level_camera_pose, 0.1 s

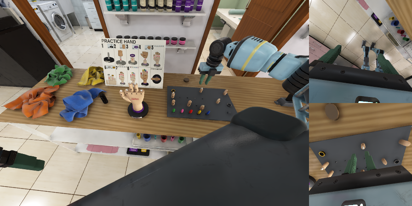R 304 416 501, 0 100 0, 100 0 -1, 26. L -329 280 14, 0 100 0, 91 0 41, 110. Base. Head -24 51. Camera 1312, 0 78 63, 100 0 0
R576604375500600500600500499026 L418570253500600500591500541110 B500500500 E500500

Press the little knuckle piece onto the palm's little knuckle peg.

R579609376500600500600500495026
